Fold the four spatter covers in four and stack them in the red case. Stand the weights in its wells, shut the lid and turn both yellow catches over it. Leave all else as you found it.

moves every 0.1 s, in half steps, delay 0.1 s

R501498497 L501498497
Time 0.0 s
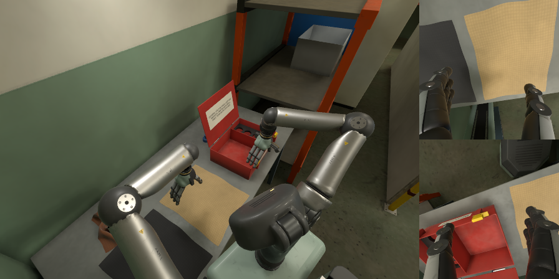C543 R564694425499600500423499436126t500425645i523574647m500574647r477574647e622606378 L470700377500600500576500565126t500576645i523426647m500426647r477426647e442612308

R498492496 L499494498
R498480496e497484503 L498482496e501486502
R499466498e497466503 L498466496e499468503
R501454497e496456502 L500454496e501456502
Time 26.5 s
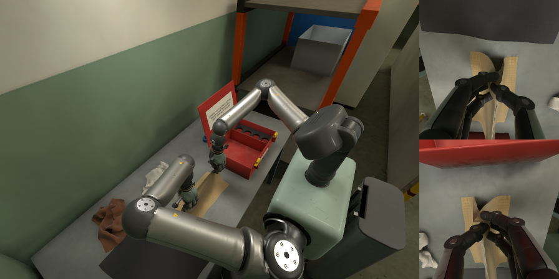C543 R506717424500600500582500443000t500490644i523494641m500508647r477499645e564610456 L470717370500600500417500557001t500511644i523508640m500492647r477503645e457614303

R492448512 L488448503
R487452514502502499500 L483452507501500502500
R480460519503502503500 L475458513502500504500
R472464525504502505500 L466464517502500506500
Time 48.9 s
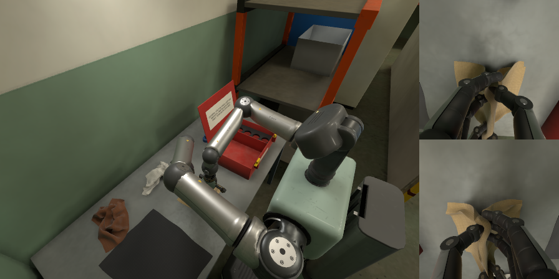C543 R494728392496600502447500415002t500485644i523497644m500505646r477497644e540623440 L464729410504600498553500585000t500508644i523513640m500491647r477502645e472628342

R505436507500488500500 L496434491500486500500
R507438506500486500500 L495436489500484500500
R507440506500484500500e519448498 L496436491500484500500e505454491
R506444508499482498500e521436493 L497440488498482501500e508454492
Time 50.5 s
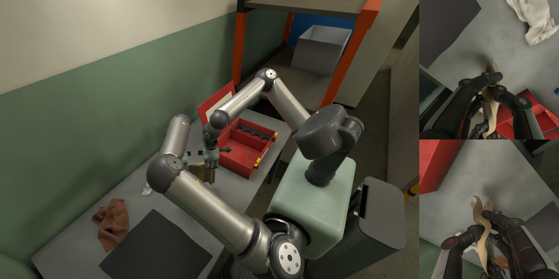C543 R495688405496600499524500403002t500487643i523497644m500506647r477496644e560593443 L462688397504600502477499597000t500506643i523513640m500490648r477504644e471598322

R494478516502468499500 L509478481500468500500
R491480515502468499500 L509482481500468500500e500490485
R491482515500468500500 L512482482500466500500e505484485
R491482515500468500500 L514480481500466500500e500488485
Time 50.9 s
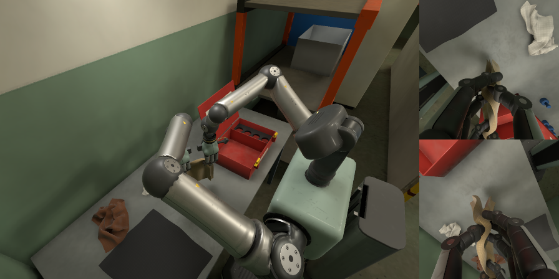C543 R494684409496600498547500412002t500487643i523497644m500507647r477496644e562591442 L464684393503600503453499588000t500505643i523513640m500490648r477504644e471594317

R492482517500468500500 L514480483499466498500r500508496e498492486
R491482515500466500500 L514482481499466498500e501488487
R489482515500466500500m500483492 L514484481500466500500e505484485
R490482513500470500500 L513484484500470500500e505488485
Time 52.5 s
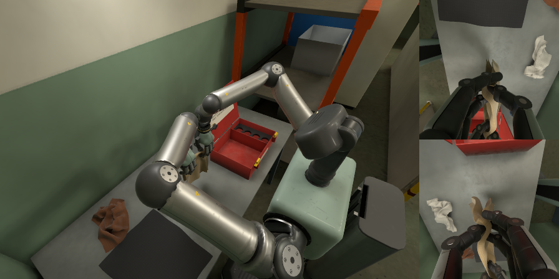C543 R489677415498600496583500444002t500488643i523496644m500507647r477496644e562587439 L469677387502600504418500557000t500505643i523513640m500490648r477504644e471590310

hold
B500499500
B500493500
B500483500
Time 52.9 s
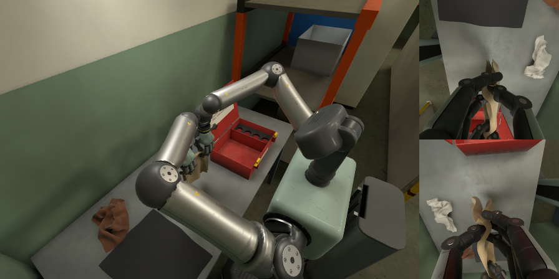C543 R489677415498600496583500444002t500488643i523496644m500507647r477496644e562587440 L469677387503600504418500557000t500505643i523513640m500490648r477504644e471590311

B500472500
B500464500
B500455500
B500448500
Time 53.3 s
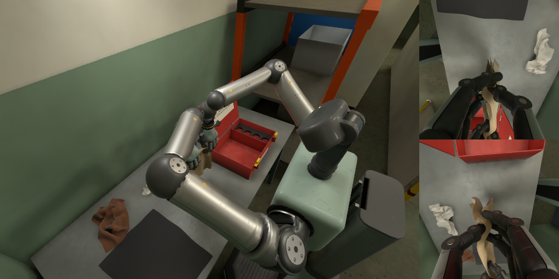C543 R496677426498600496583500444002t500488643i523496644m500507647r477496644e571587453 L476677397503600504418500557000t500505643i523513640m500490648r477504644e480590323

B500442500
B500438500
B500435500
B500432500
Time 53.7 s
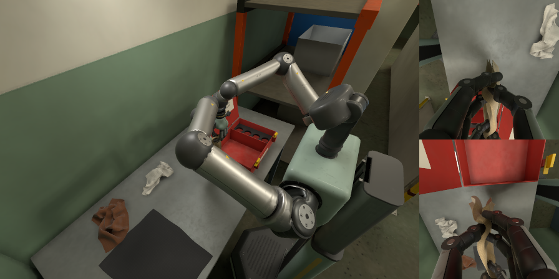C543 R511677447498600496583500444002t500488643i523496644m500507647r477496644e586587475 L491677419503600504418500557000t500505643i523513640m500490648r477504644e495590345

B500433500
B500433500
B500437500
B500441500
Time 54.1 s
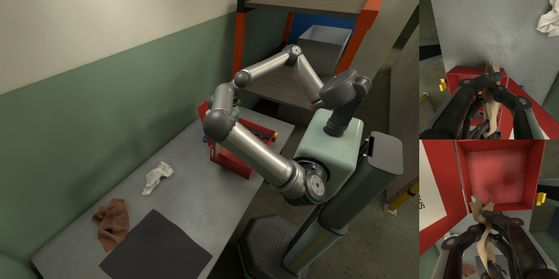C543 R528677472497600496583500444002t500488643i523496644m500507647r477496644e603587499 L508677444502600504418500557000t500505643i523513640m500490648r477504644e512590369

B500446500
L497500493 B500452500
B500461500
B499470500
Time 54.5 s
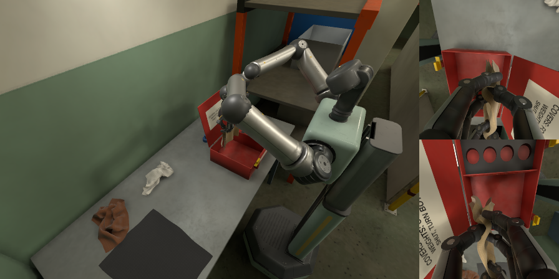C543 R541677491497600496583500444002t500488643i523496644m500507647r477496644e614587516 L521677463502600504418500557000t500505643i523513640m500490648r477504644e524590387

B499479500
B500489500
hold
hold
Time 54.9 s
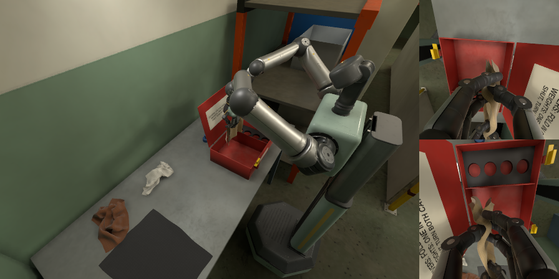C543 R546677497497600496583500444002t500488643i523496644m500507647r477496644e618587521 L526677469502600504418500557000t500505643i523513640m500490648r477504644e527590391

R500498496500500500500 L500498496 B500500500
R504498500 L504498500
L505498502
hold
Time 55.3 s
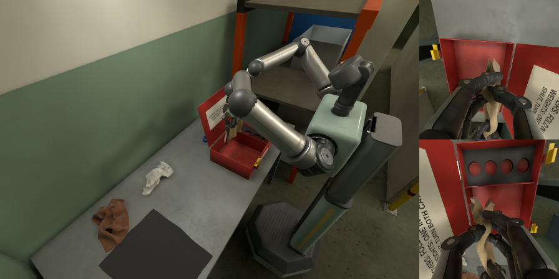C543 R545676497497600496583500444002t500488643i523496644m500507647r477496644e618587521 L525677468502600504418500557000t500505643i523513640m500490648r477504644e527590392

hold
hold
hold
R499508498 L497506497
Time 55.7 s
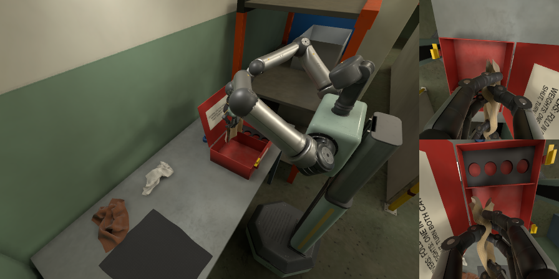C543 R545677497497600496583500444002t500488643i523496644m500507647r477496644e618587521 L526677469502600504418500557000t500505643i523513640m500490648r477504644e527590392

R496516500503502501500 L493516499501500502500
R490526502503502503500 L487526501502500504500
R486532502504500505500 L485532500502500506500
R483536501504500505500 L483536501504500505500
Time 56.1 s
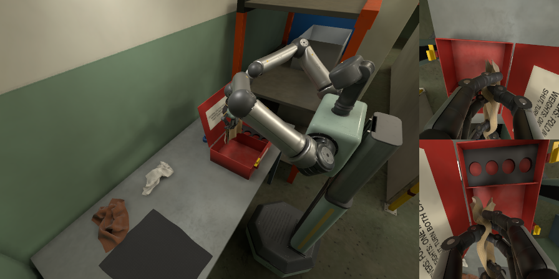C543 R543681497496600498583502444002t500488643i523496644m500507647r477496644e615590521 L523681469501600505418498557000t500505643i523513640m500490648r477504644e525593392

R483538501504502505500 L481538502504500505500
R481540502504502505500 L480540500502500506500
R483542501504502505500 L482540499502500506500
R486542502504502505500 L486542502504500505500
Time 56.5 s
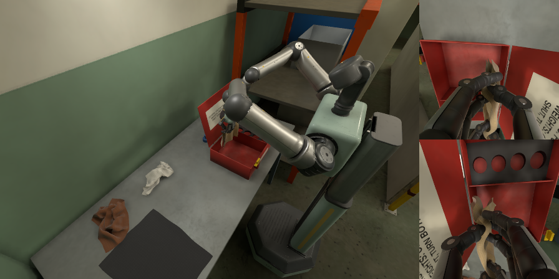C543 R538690498493600501582506444002t500488643i523496644m500507647r477496644e611594521 L519690470497600507418494557000t500505643i523513640m500490648r477504644e523597393

R490544502504502505500 L487544501504500505500
R494544501502500506500 L492544501502500506500
R496544502502500506500 L496544500502500506500
R499544503502502506500e486522502 L498544501503500503500e493522509
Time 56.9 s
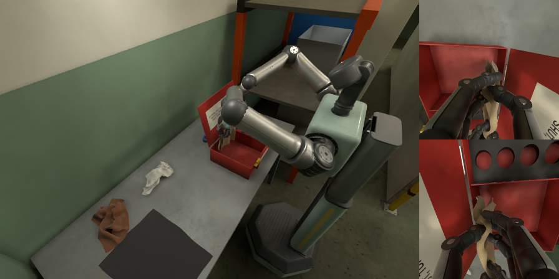C543 R536699498490599503582510444002t500488643i523496644m500507647r477495644e608600522 L516699470494599509419490557000t500505643i523513640m500490648r477504644e520603394

R500544500502502506500 L498544501503500503500
R504542498502500506500 L503542497503500503500
R508544494504500505500 L508542494504500505500
R516540491505500507500 L514538492505498507500
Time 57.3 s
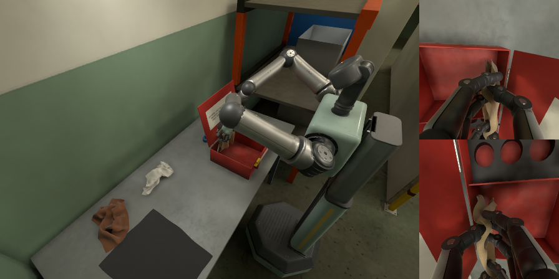C543 R535709499487599505582514444002t500488643i523496644m500507647r477495644e606604523 L516709470491599511419487557000t500505643i523513640m500490648r477504644e519607395

R522536486506500508500 L520536485506500508500
R526532485504500509500 L525534483506500508500
R529532481506500508500 L528532479506500508500
R529532481506502508500 L528532479506500508500
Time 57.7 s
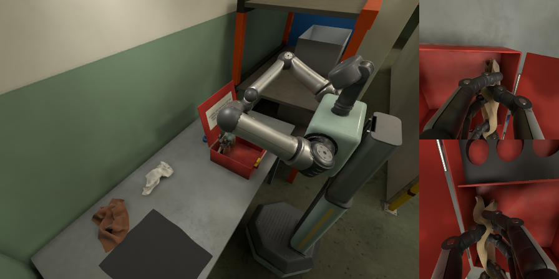C543 R540717496481598509581520444002t500488643i523496644m500507647r477495644e605608525 L520718467486598514420480556000t500505643i523513640m500490648r477504644e517611394

R527532482506500508500 L526532480508500508500
R529534481506500508500 L528534479508498508500
R531532480506500508500e490514496 L528532479506498508500e498514510
R531530480504500509500e489512494 L531532480506500508500
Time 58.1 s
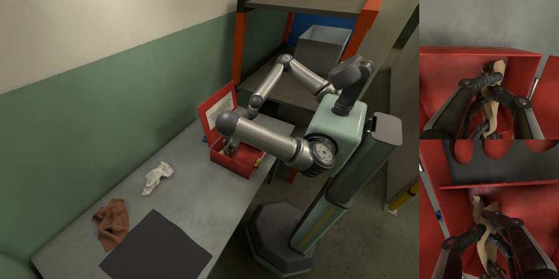C543 R545725492476596513579528445001t500488643i523496644m500507648r477495643e603611525 L526725463480596519421472555000t500505643i523513640m500490648r477504644e516614394

R531530480503500507500e487520495 L531530480505500507500
R531532480504500505500 L530530479505500507500
R531530480504500505500 L528530479504500505500
R529526481504500505500 L528528479502500506500
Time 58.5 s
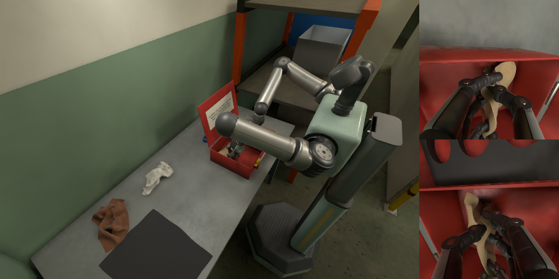C543 R551732487471594516578533447001t500488643i523496644m500507648r477495643e600615523 L532732459475594523423466554000t500505643i523513640m500490648r477504644e515619397

R526524485502500506500 L525524483502500506500
R523520488502500504500 L522518484
R518514490502500504500 L517514488503500501500
R510506493t500521489
